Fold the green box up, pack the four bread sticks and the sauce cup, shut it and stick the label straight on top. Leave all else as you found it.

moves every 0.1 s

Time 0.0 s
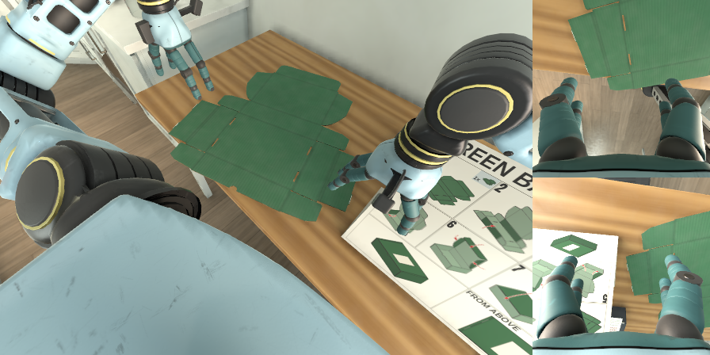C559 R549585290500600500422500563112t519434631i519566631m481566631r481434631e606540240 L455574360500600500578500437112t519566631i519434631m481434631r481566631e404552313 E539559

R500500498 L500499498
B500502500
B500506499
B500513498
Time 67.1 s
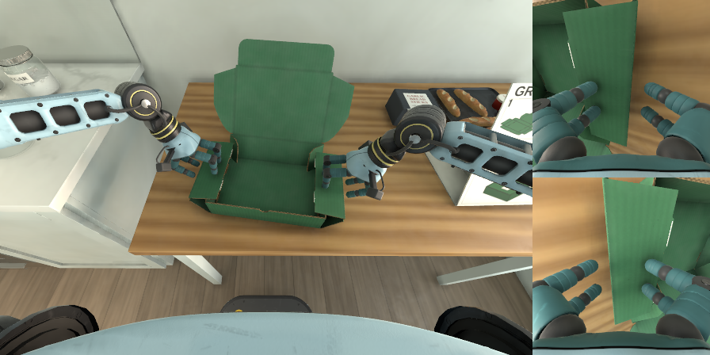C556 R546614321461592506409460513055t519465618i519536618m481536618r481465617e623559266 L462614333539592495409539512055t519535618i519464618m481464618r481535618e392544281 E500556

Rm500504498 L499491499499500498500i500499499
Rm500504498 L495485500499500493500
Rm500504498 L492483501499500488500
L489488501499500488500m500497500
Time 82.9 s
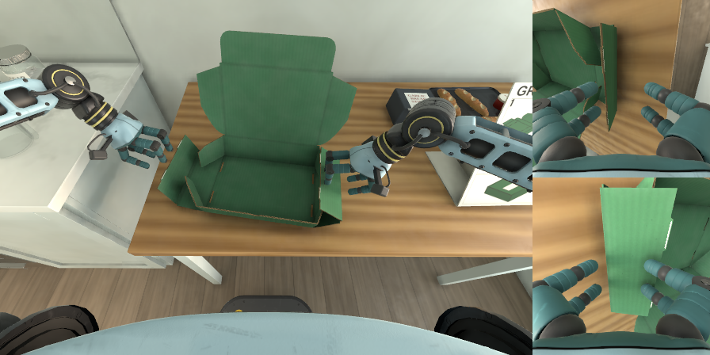C556 R546610320457590506411457513054t519465618i519535618m481535618r481465617e624557263 L433608336548587493413549512054t519535618i519465618m481465618r481536618e384543268 E500556

R497507499503501517500i500501500 L482522506502501511500
R498507500503500518500i500501500 L488528503502500512500
R498507500503500517500i500500501 L497532501502500511500
R498505500502500514500i500500501m500501500 L506530498502500510500
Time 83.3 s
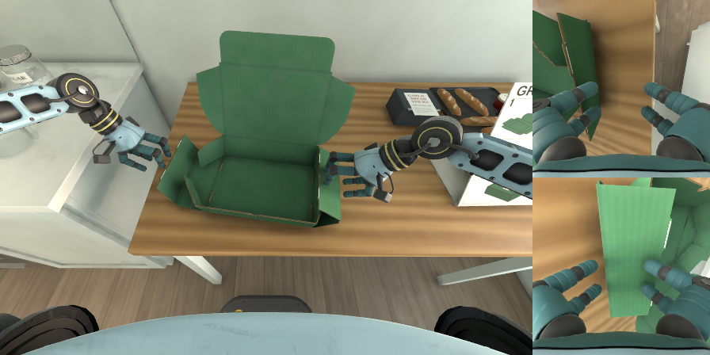C556 R544612320441580509421440512054t519465618i519535618m481535618r481465617e626558258 L428616338537593494408538514054t519535618i519465618m481465618r481536618e385544271 E500556

R499504500502501510500i500499500 L515525497501500507500
Ri500499500 L521517496501500504500
R499501499m500499500 L526509495500500500500
R498501499500500501500 L527501495500500496500
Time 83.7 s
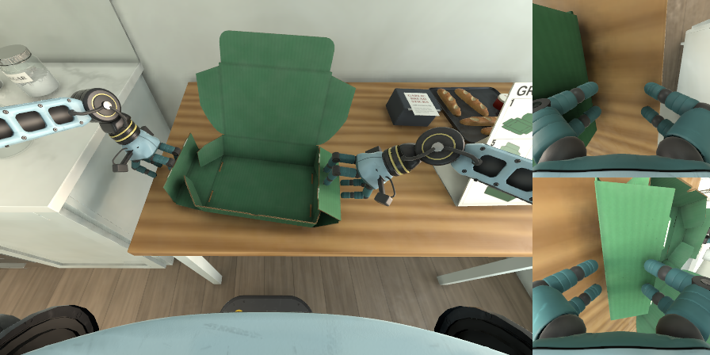C556 R544613320434575510426434511054t519465618i519535618m481535618r481465617e627558255 L433623337532595495406532514054t519535618i519465618m481465618r481536618e387544274 E500556

R497501499 L526493495499500493500
R496500500t500502499i500497499m500497499r500503499 L524489495499500492500i500501500
R493500500t500504499i500493499m500493499r500507499 L523486495499500491500m500500499r500499499
R492500500500500499500t500507498i500490497m500489497r500510497 L524486495499500491500i500499500
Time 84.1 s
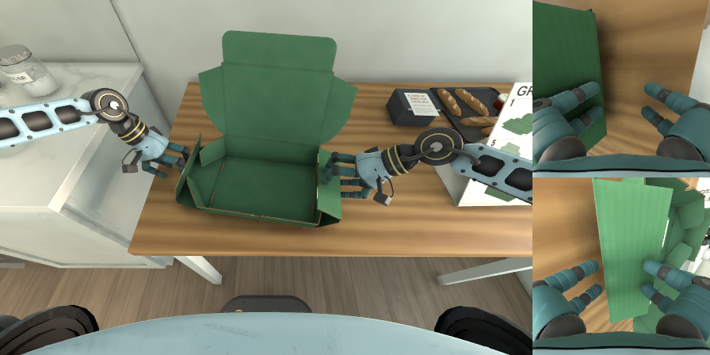C556 R543612320434574510427433512051t519467617i519533617m481534617r481467617e627558256 L441620336539592494409540514052t519535618i519467617m481467617r481535618e387545274 E500556

R492501500500500498500t500506498i500490497m500490497r500510497 L525486495499500492500
R492503500500500497500i500494498m500493498r500506498 L525488495499500493500i500497501m500497501
R490503501500500497500t500502499i500495499m500495499r500505498 L526490495499500495500i500495501m500496501
R489503501499500496500 L527492495499500496500m500495502e507495509
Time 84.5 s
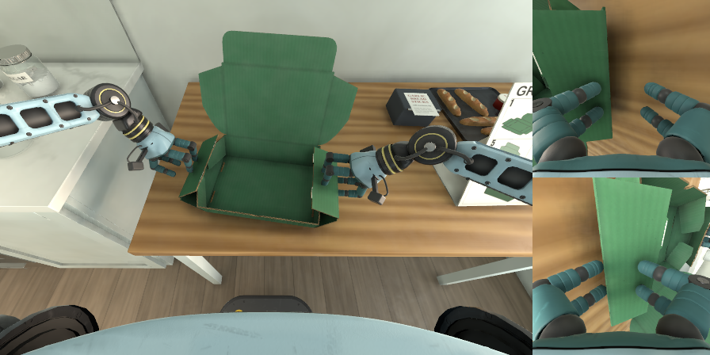C556 R541613321435576511425434512039t519472615i519527615m481527615r481474615e626559258 L449616335547588493413547513051t519535618i519468616m481468616r481534617e387545275 E500556

R489504501499500495500t500503498i500494497m500494497r500505497 L529495495i500494502m500494502
R490506501499500494500 L529498495500500500500t500498500i500501500m500502500r500497500
R490507501499499492500t500503498 L530501495500500502500t500496499i500507498m500506498r500493498
R491508501498499491500t500501498i500496497m500497497r500502498 L529504495t500494498i500509497m500509497r500491497
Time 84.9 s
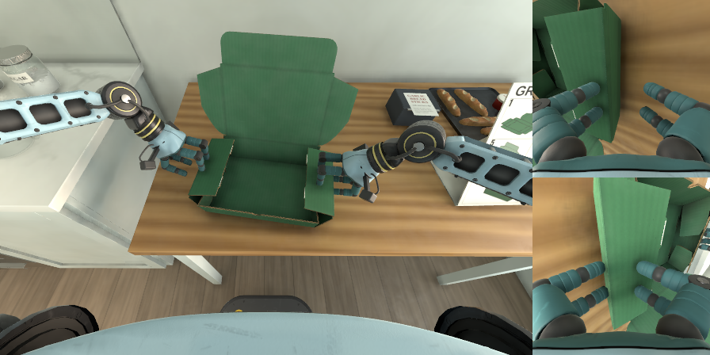C556 R538613322440579510422439512035t519475613i519525613m481525613r481477612e625560263 L457613334548587493414549513049t519533618i519468616m481469615r481532617e389543278 E500556

R492509501498499490500t500500499i500498499m500499499r500500499 L527507495t500494498i500509497m500509497r500491497
R494509500498500492500t500498500i500500499m500500499r500498501 L522508496t500495498i500508498m500507498r500493497
R496507500499500494500m500501500 Lt500497497i500505498m500505498r500496497
Rt500498501i500501501m500502501r500497502 Lt500501498i500495501m500495502r500505499
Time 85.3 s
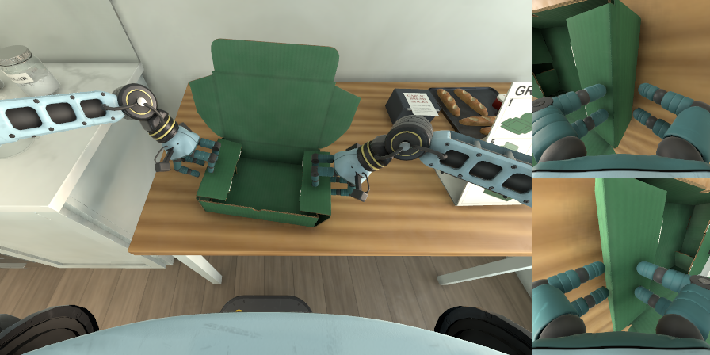C556 R536615322446584508417446513036t519474612i519526612m481526612r481476612e622561267 L465614333548588493413548513035t519527615i519476611m481476611r481523613e392542281 E500556

R498503500t500497501i500504502m500504502r500495502 Lm500493503r500506500
Ri500505502m500505502 Li500493503m500492503
Li500495503m500495503
Ri500503502m500503502 Li500495502m500495503
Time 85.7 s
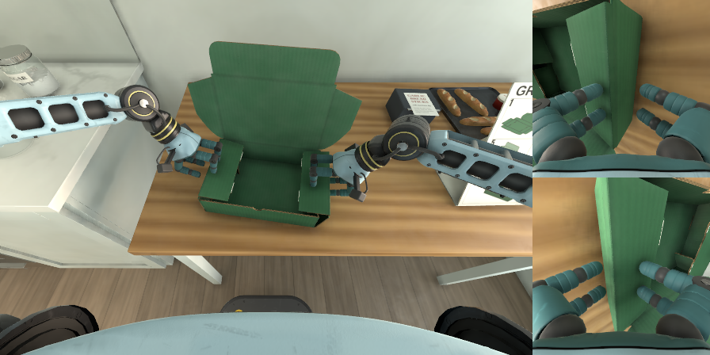C556 R536616322447585508416447513041t519471613i519529613m481529613r481471614e622561267 L465614333548588493413548513042t519529614i519470614m481472612r481529613e392542281 E500556

R500502499i500503502 L501502499m500494503
R501502499i500503502 L502498499i500497501
L502494499
R501502499500500498500m500501500 L502491499i500498500
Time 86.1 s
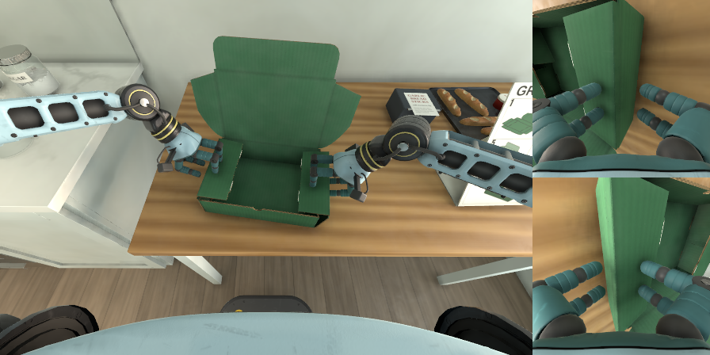C556 R536616321447585508416447513043t519471613i519530614m481531615r481471614e622561267 L466613332547588493413548513044t519529614i519469615m481469615r481529613e392542281 E500556

R500502499500500497500 L502492499i500499499
R499502499499500496500m500500499 L503495499i500501499m500498500
R498502499499500496500 L504500499500501501500i500501499
R498502499499500496500i500501500 L504504499500501502500m500499500
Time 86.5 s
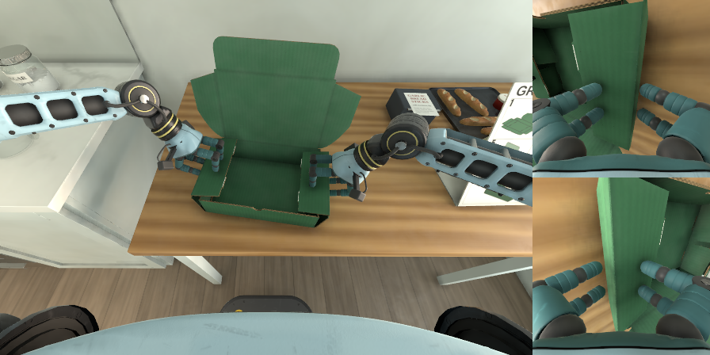C556 R536616322450586508415449513043t519471613i519530614m481530614r481471614e622561268 L467612332547588492413547513042t519529614i519470614m481469615r481529613e393541281 E500556

R497503500500500496500t500501499i500498499m500498499r500502499 L505509499501500502500t500499500i500502500m500501500r500498500
R495504500500500496500t500504499i500494498m500495499r500505498 L505513498t500497498i500505498m500505498r500495498
R494507500m500495499 L505515498500500500500t500495498i500508497m500509497r500492497
R495509500500500499500r500504499 L504516499500500498500t500496498
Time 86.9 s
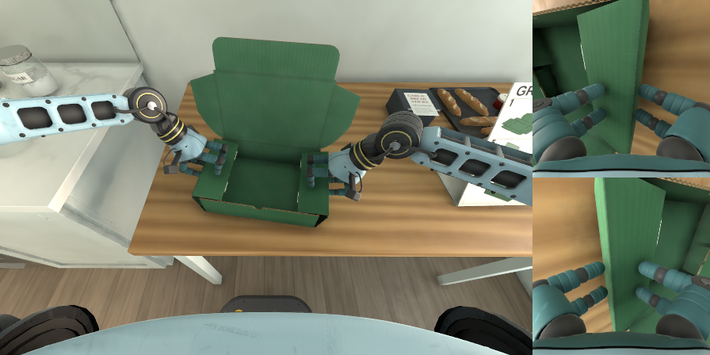C556 R535616322453588508413452513036t519474612i519527612m481527612r481475612e620562270 L468616332546589493412546513035t519525612i519475612m481474613r481524611e394541282 E500556

R495512500 L504516499t500498499i500504499m500504498r500497499
R496516500499500499500 L504517499
R496518500499500498500 L504515499500500500500
L503513499i500501500
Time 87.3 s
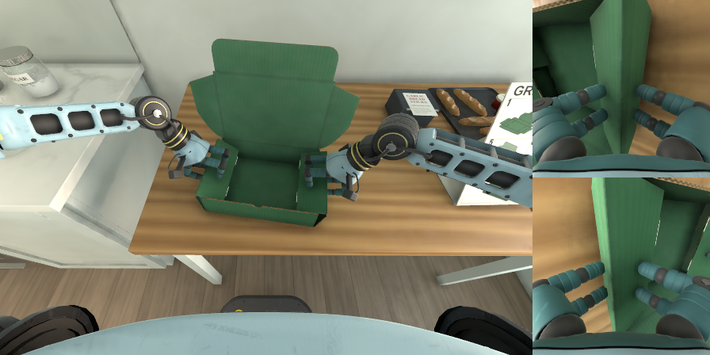C556 R533617323451587508414451513036t519475612i519527611m481526611r481475612e620563272 L469620333547588493413548513032t519524611i519476611m481475612r481523611e394544285 E500556

Lt500501500m500501500r500501500
R499501502500500500500 L499500502i500499501m500499501r500502501
L499499502
R499501502 Lt500501500
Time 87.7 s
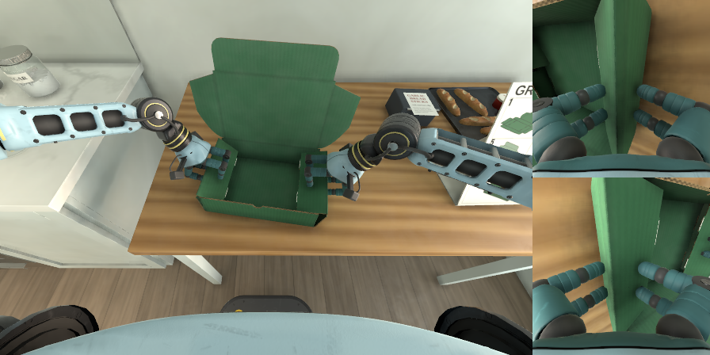C556 R534617323450586508415450513036t519475612i519527611m481527612r481475612e620562271 L469620332547588493413547513034t519525611i519475612m481475612r481524611e395544284 E500556

R499501501
hold
Lt500499500i500501499m500501499r500499499
Lt500497499i500505498m500505498r500496498
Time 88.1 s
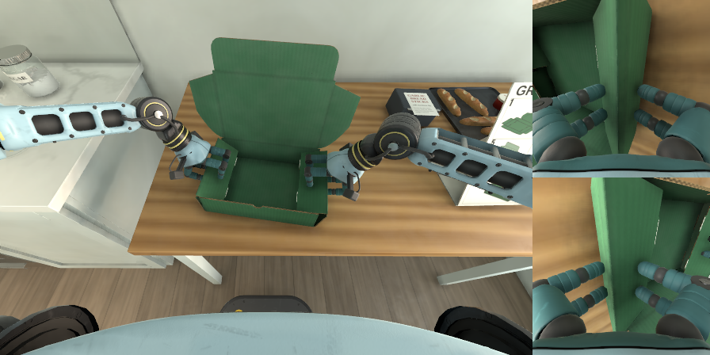C556 R534617323451587508414450513036t519474613i519526612m481526612r481475612e620562270 L469620332547588493413547513034t519525611i519475611m481475612r481524611e395544284 E500556

Ri500498500 Lr500495498
R499500499500500502500i500499500m500499500r500501500 L499501500t500497498i500506497m500506497r500494497
R499497498500499505500i500500499m500500499r500500499 L498503500t500498498i500504497m500504497r500496497
R500494498501499509500i500500499m500500499r500500499 L498503500t500500499i500502498m500502498r500499498
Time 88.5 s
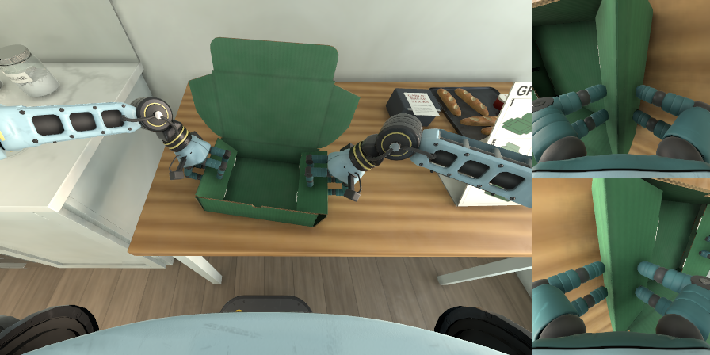C556 R534616322448585508416448513036t519474613i519526612m481526612r481474612e620562269 L469620332547588493413547513030t519523610i519477610m481477611r481522610e395544283 E500556

R500491498502500513500t500498500i500501500m500501500r500498500 Lt500501500i500500499m500500499r500501499
R500492499502500512500t500500499i500498499m500498499r500502499
R497495499501500509500t500502498i500495498m500495498r500504498 Lt500502501i500499500m500499500r500501501
R496500500500500503500r500505498 Lr500501501
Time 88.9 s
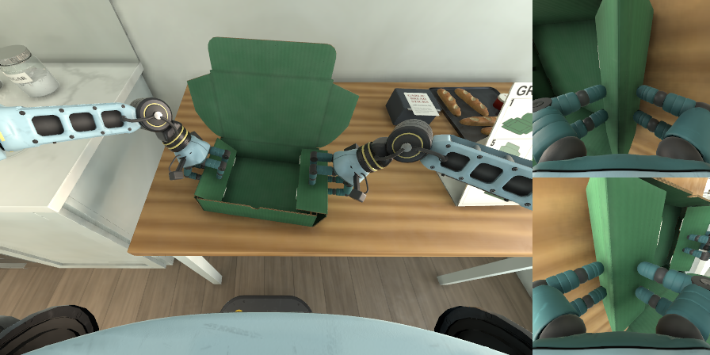C556 R533614322438578509423438512035t519474612i519525611m481525611r481474612e622562265 L469621332547588493413547513032t519525610i519476610m481475610r481524609e394544284 E500556

R496505500500500497500r500505498 Lr500502501
R498510500499500492500t500502499m500498499r500504498
R499513499498500488500r500504498 Li500499500m500499500
R499515499498500487500i500499500m500499500 Li500499501
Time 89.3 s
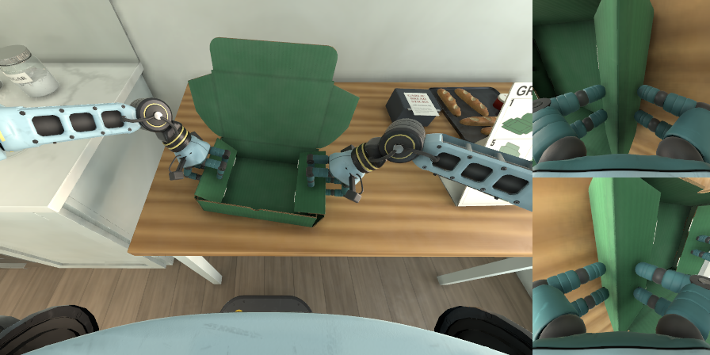C556 R533617322445583508418444513031t519476611i519523610m481523610r481477610e621563268 L469621332547588493413547513034t519525610i519475610m481474610r481525610e394544284 E500556

R498517499498500486500r500500501
R498516499498500489500t500498500i500503501m500503501r500496501
Rm500503501
Ri500502502 L500501500
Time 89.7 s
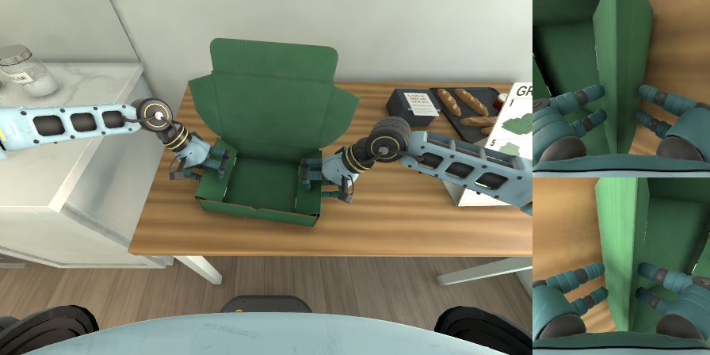C556 R532621322454588507413453514035t519474611i519526610m481526610r481475611e619564272 L469621332547588493413548513035t519525610i519474610m481474610r481525610e395544284 E500556

R501505499500500498500r500499500
R501502499i500502501
hold
Rt500501499r500501499
R499505499500500499500t500502499i500497499m500497499r500503499 L499504500500500501500t500498499i500504499m500504499r500497499
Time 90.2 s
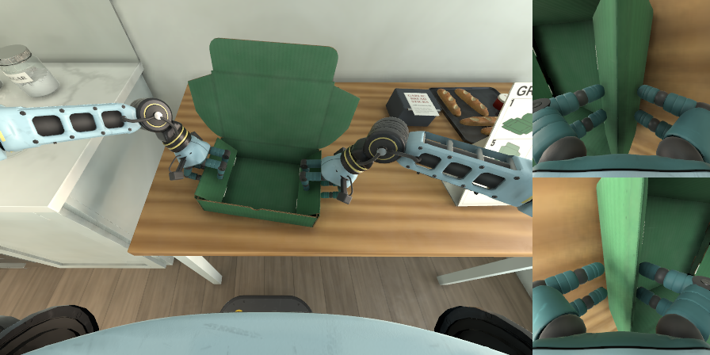C556 R532621322455589507412454513036t519474610i519526611m481526610r481474610e618564273 L469621332547588493413547513035t519525610i519474611m481474610r481525610e395544284 E500556

R497510499500501498500t500504498i500493497m500493497r500506497 L498509501500501502500t500495498i500508497m500508497r500493497
R496514499t500506498i500490496m500490496r500509497 L498513501500501503500t500495497i500509496m500509496r500492496
R497515499499501497500t500505498i500490496m500491496r500508496 L499515501t500494496i500510494m500510494r500491495
R499513499i500494498m500494498r500505498 L499513500501500502500t500494497i500511494m500510495r500492496
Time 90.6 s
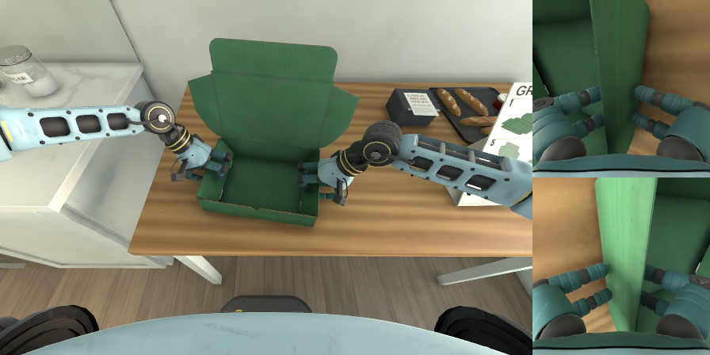C556 R531624322456590507411456514024t519479608i519520608m481520607r481482607e617565274 L469624332545589493412545514024t519520607i519480608m481480608r481518606e396545285 E500556

R502512499 L498511500t500495498m500509496r500493498
R503511499i500497499 L498510500500500501500t500496498
R503510499i500496499m500496499r500502500 L498509500
R504508499 L497508500r500497501
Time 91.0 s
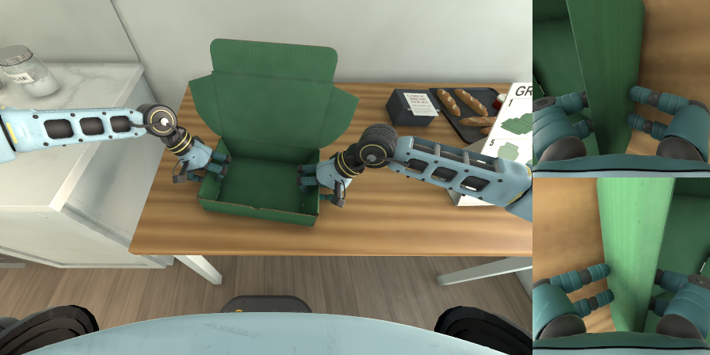C556 R532626323458590507411457514023t519480608i519519607m481519607r481484606e617566275 L468625333544590494411544514017t519516607i519482606m481482606r481514603e396545286 E500556

R505507499500500499500r500501501 L497508500499500501500
R505506499i500497499m500497499r500499501 L497507500
Ri500496499m500496499r500500501 Lm500505498
Lr500499501
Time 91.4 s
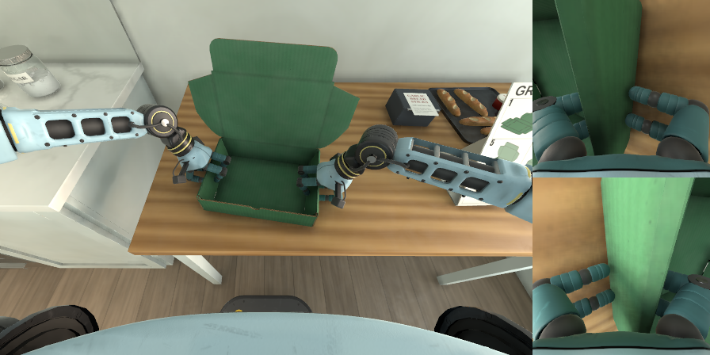C556 R532627323458591507410458514023t519480608i519519607m481520607r481484606e617566275 L468626333543590494411543514016t519516607i519483606m481483606r481513604e396545286 E500556

Rr500501500 Lt500499499
L498504500
Rm500495498
hold
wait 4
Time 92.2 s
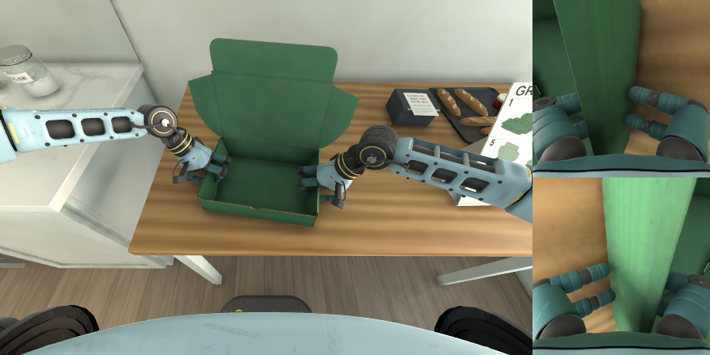C556 R532627322459591507410458514023t519480608i519520607m481520607r481485606e617566275 L468626333542590493411543514016t519515607i519483606m481483606r481512604e396545286 E500556

hold
hold
hold
hold
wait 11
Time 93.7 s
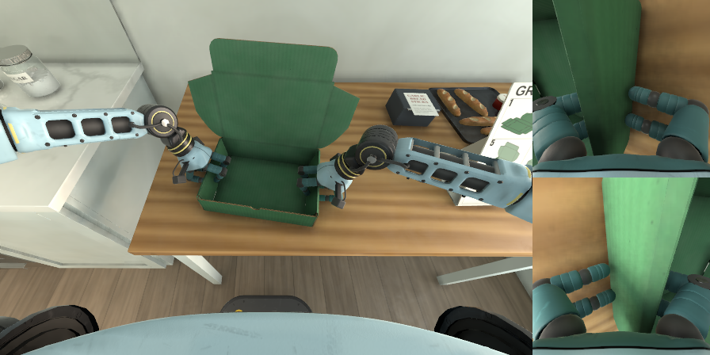C556 R532627322459591507410458514023t519480608i519519607m481519607r481485606e617566275 L468626333542590493411543514016t519515607i519483606m481483606r481512604e396545286 E500556

hold
hold
hold
hold
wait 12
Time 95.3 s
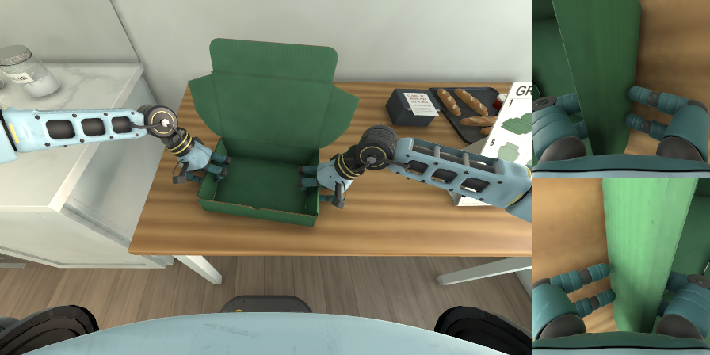C556 R532627322459591507410458514023t519480608i519519607m481519607r481485606e617566275 L468626333542590493411543514016t519515607i519483605m481483606r481512604e396545286 E500556

hold
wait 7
R503505499 L498505500
R503508499 L498508500
R503511499m500496499 L498511500
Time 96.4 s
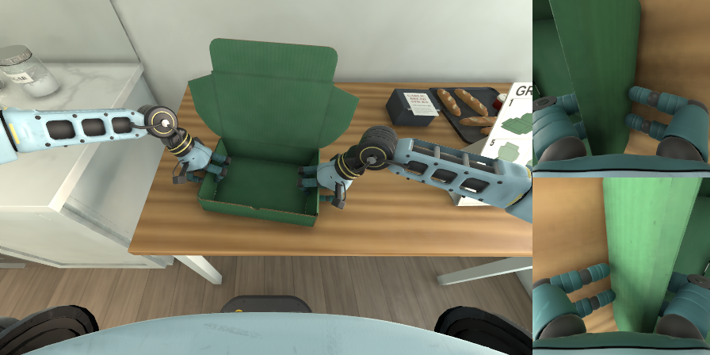C556 R532627322459591507410458514022t519480608i519519607m481519607r481485606e617566275 L468627333542590493411543514016t519515607i519483605m481483606r481512604e396545286 E500556

R502513499 L498513500
R502513500 L498514500
R503514499 L498514500
R503516499499500500500 L498515500
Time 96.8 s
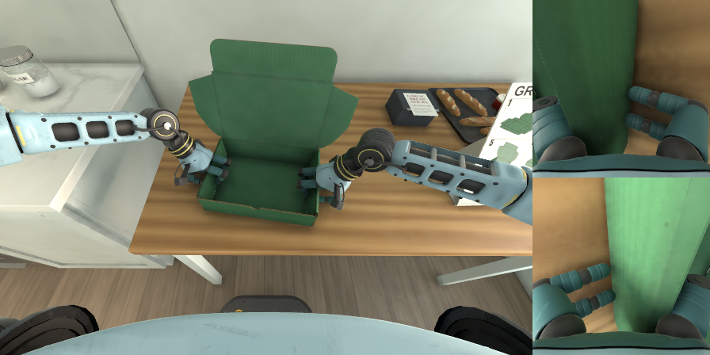C556 R532629323459591508410458514022t519480608i519518607m481518607r481485606e616567276 L468629334542590494411543514015t519515607i519484605m481484606r481512604e397546287 E500556

R503517500t500499500i500499500m500499500r500497501 L498516500i500504499
R503517500t500496502i500503502m500503502r500494503 L498516500499501499500t500500499i500502500m500502500r500501502
R503517500 Lt500503501i500498502m500498502r500504504
Li500497502m500497502r500505504
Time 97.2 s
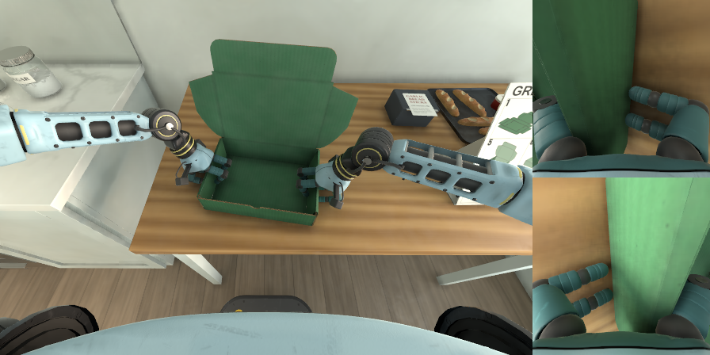C556 R532629324460591507410459514027t519478609i519521609m481521608r481481608e616568277 L468629335541591494410541515015t519516607i519485606m481485606r481513605e398546289 E500556

R500502503500500500500 L500502503499500500500
Rt500501500r500499500 Lr500502501
R499502503500500501500
Rm500499500
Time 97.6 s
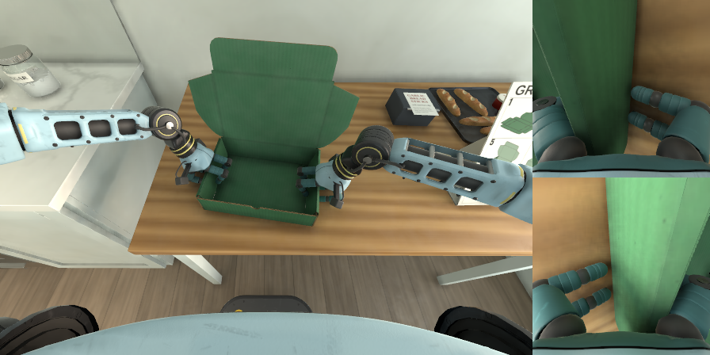C556 R532628323461592507409461514028t519478609i519522609m481522609r481479609e616567276 L468628334540591494410540514020t519518607i519482607m481482607r481517607e398546288 E500556

Rt500501500
hold
Rm500499500
Ri500499500
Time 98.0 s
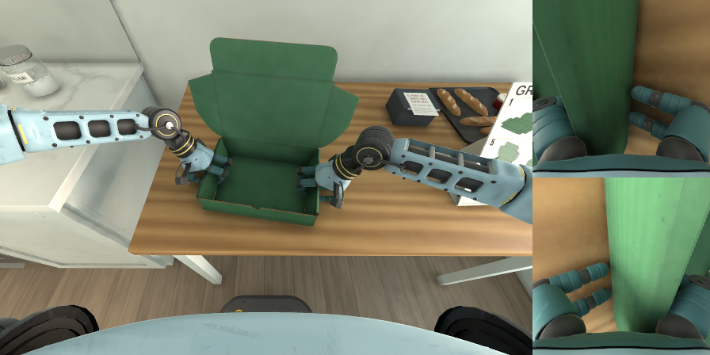C556 R532628323460592507410460514027t519479609i519522609m481522609r481479609e616567276 L468629334541591494410541514020t519518607i519482607m481482607r481517607e398546287 E500556

hold
Ri500498499m500498500
hold
hold
